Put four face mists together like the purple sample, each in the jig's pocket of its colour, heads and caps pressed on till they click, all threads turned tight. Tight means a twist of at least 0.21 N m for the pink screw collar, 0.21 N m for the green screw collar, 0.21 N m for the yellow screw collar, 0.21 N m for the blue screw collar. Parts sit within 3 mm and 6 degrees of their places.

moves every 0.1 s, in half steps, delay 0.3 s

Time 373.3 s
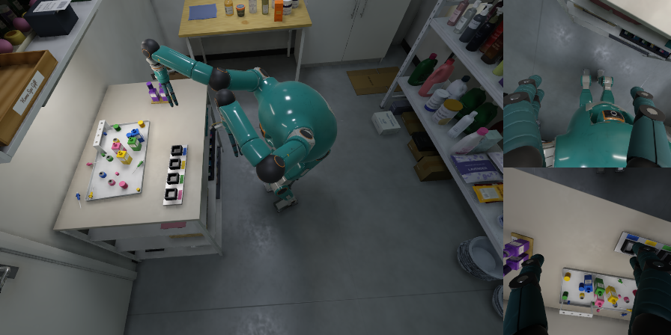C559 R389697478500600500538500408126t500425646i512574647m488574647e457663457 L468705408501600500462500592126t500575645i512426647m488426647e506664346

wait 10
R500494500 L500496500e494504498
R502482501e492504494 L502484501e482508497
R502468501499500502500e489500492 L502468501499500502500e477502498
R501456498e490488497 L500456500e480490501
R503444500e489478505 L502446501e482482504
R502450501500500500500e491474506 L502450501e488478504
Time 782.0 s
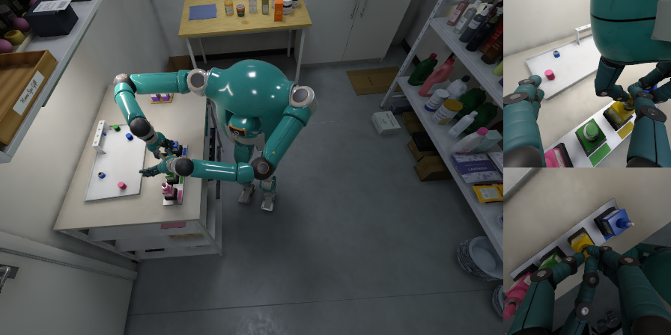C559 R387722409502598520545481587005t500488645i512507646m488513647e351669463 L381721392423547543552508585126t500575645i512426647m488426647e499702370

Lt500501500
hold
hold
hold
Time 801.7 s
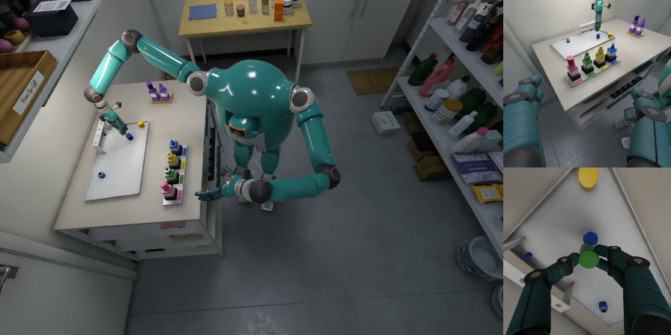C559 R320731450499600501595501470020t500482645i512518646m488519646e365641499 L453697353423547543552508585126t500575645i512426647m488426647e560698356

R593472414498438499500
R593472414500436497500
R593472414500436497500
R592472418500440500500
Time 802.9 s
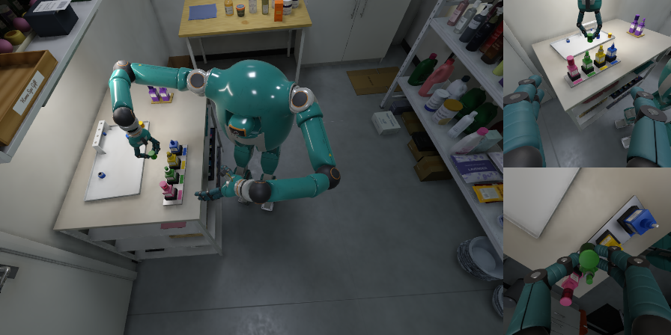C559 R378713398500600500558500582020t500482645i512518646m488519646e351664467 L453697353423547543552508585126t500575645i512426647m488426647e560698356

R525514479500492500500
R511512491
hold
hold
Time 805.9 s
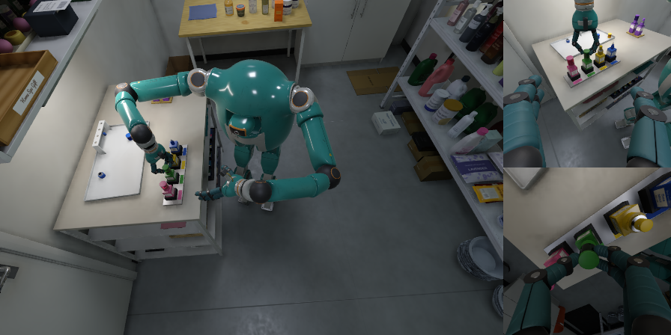C559 R389724388500600499545501589019t500482644i512518645m488519645e352674453 L453697353423547543552508585126t500575645i512426647m488426647e560698356

R499498502t500500501i500499500m500499500
R500496500t500499500i500501500m500501500
Rt500498500i500502500m500502500
Rt500498499i500503500m500503500
hold
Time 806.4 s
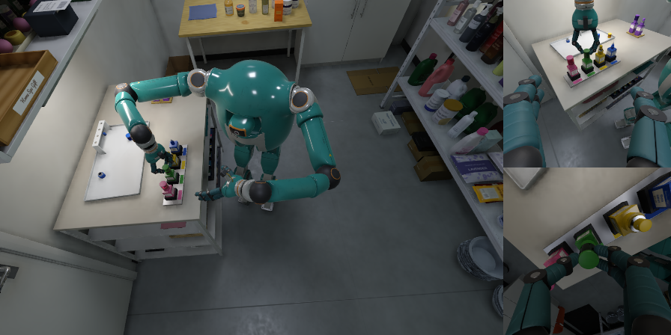C559 R389723388500600500545500589022t500480645i512519646m488520646e352674452 L453697353423547543552508585126t500575645i512426647m488426647e560698355

hold
Rt500499500i500501500m500499500
R499498502t500498500i500502500m500501500
R493484507t500497501i500502500m500501501
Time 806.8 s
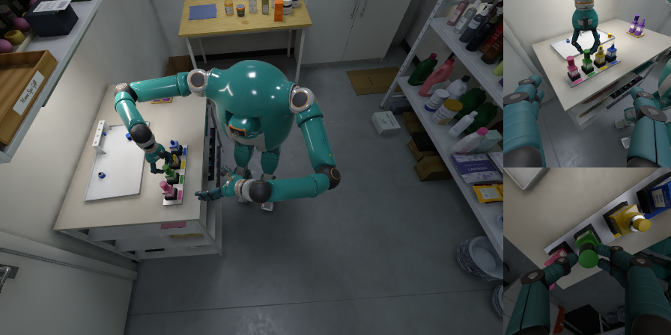C559 R389723388500600500545500589028t500478644i512522646m488523646e352674452 L453697353423547543552508585126t500575645i512426647m488426647e560698355

R484472516500502500500t500497501i500502500m500502501
R465480532500508500500
R444496551500516500500
R423512570500524500500
R411522584501528498500t500499500
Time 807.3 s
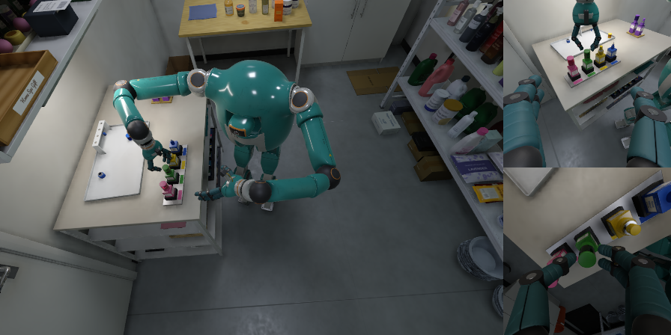C559 R383719393500600500548501587033t500475645i512524646m488524647e351670458 L453697353423547543552508585126t500575645i512426647m488426647e560698356

R408528592501532498500i500501500
R411528594500536500500
R416530597500540500500
R420530603500542500500e552424569
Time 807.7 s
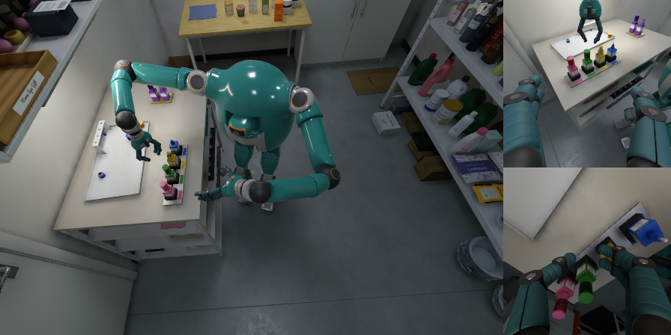C559 R367723409500600500564500577033t500474645i512525646m488524647e354657482 L453697353423547543552508585126t500575645i512426647m488426647e560698356

R426528607502542501500e549440555
R431528611502542501500e546450545
R436530614502540501500
R438528618500540503500
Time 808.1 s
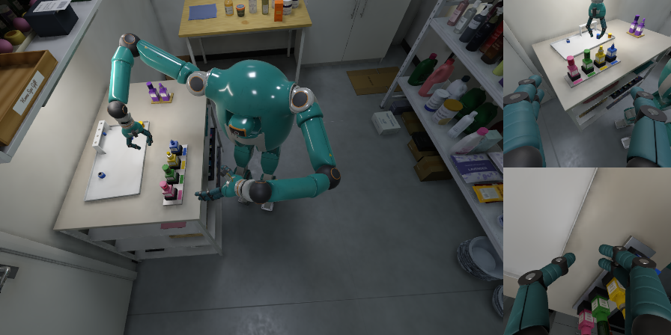C559 R348730435501600500587499550034t500474645i512525646m488524647e364640498 L453697353423547543552508585126t500575645i512426647m488426647e560698356

R443528619500536500500
R447528619500534500500
R454526610502530501500
R459524599502524501500
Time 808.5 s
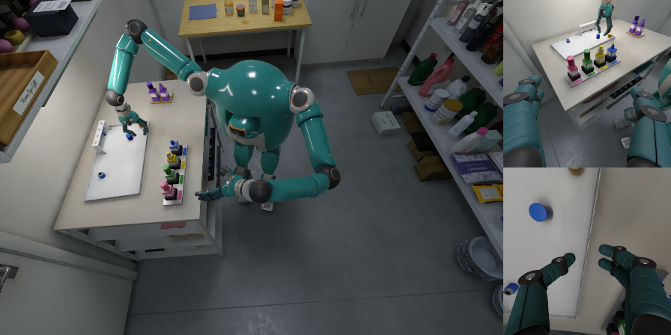C559 R335736460501600499597499523034t500474645i512525646m488524647e373633504 L453697353423547543552508585126t500575645i512426647m488426647e560698356

R470518577502516501500
R481512551502510501500
R491506526
R497502508
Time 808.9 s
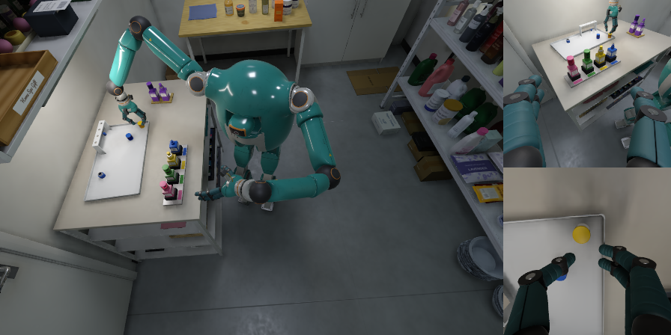C559 R327741479500600500600500507034t500474645i512525646m488524647e375633508 L453697353423547543552508585126t500575645i512426647m488426647e560698356

hold
hold
hold
R500514497500502500500
R498528496
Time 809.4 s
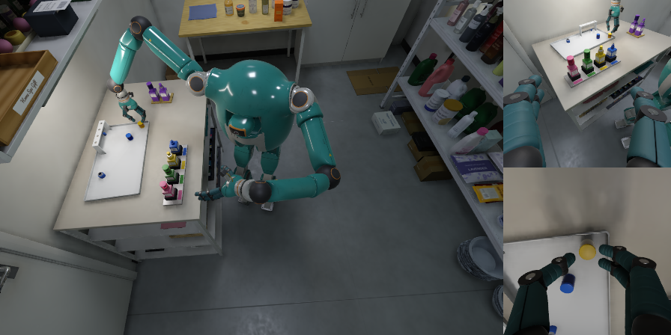C559 R326741481500600500600500506034t500474645i512525646m488524647e374633508 L453697353423547543552508585126t500575645i512426647m488426647e560698356

R497530498
R499526502
R500516500
hold
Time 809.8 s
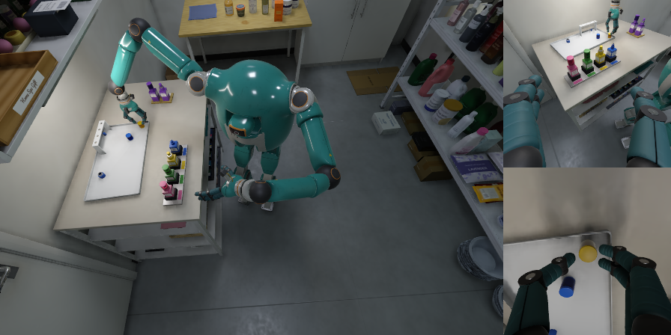C559 R326746481500600500600500505034t500474645i512525646m488524647e372635507 L453697353423547543552508585126t500575645i512426647m488426647e560698356

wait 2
Rt500504500i500496500m500495500
hold
Rt500504500i500496500m500495500
Rt500504500i500496500m500495500
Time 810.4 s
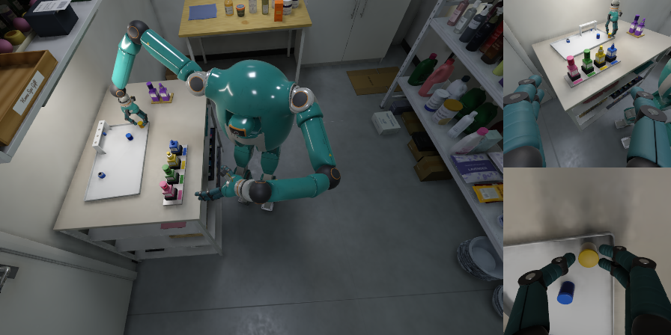C559 R326748481500600500600500505033t500475645i512525646m488524647e371636506 L453697353423547543552508585126t500575645i512426647m488426647e560698356

Rt500504500i500496500m500495500
Rt500499500i500496500m500500499
Rt500501499i500499500m500498499
Rt500510497i500495499m500493498
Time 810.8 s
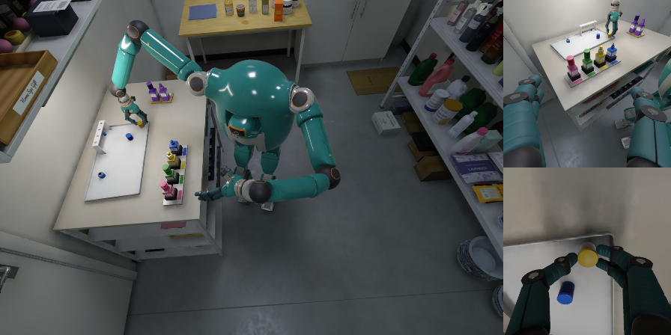C559 R326748481500600500600500505024t500478645i512520646m488519647e371636506 L453697353423547543552508585126t500575645i512426647m488426647e560698356

Rt500518493i500490496m500487496
Rt500516494
Rt500514495i500489496m500487496
hold
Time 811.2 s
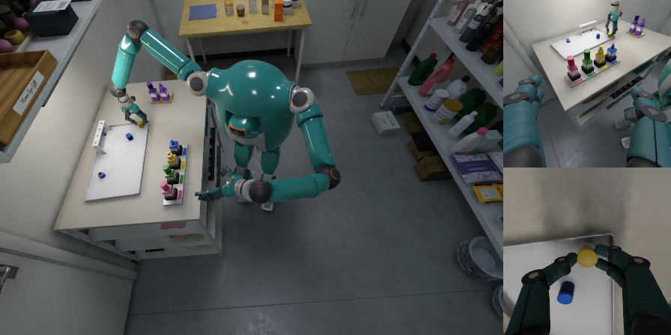C559 R326748481500600500600500505022t500480645i512519647m488518647e371636506 L453697353423547543552508585126t500575645i512426647m488426647e560698356

hold
R510484490500496500500
R522466476500490500500
R540458455500478500500
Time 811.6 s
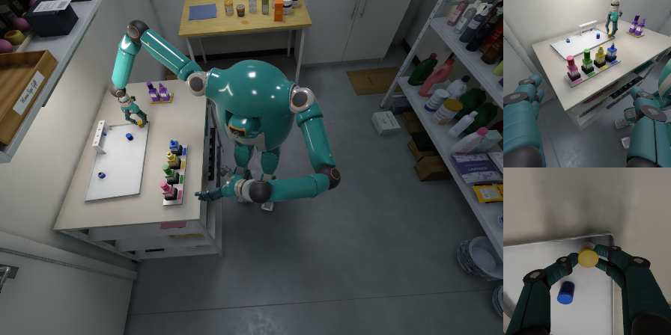C559 R326748481500600500600500505021t500481645i512518646m488518647e371636506 L453697353423547543552508585126t500575645i512426647m488426647e560698356

R557458433500464500500
R571458418501452498500
R578456408500444497500
R580454405498436499500
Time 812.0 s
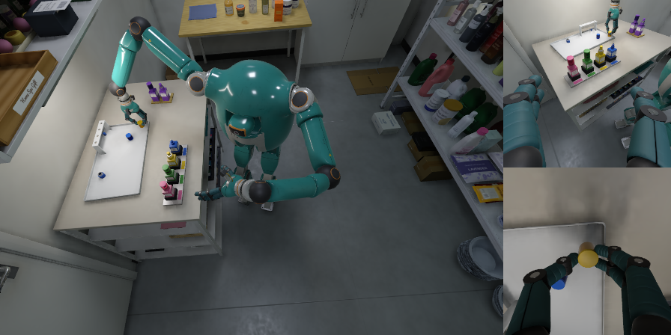C559 R334740471500600500598500522021t500481645i512518646m488518647e376631508 L453697353423547543552508585126t500575645i512426647m488426647e560698356

R582456406498432499500t500516494i500488496m500486495
R583456404498430499500t500517493i500487495m500485494
R582456406498430499500t500519493i500486495m500483494
R582456406498430499500t500520491i500485494m500483493
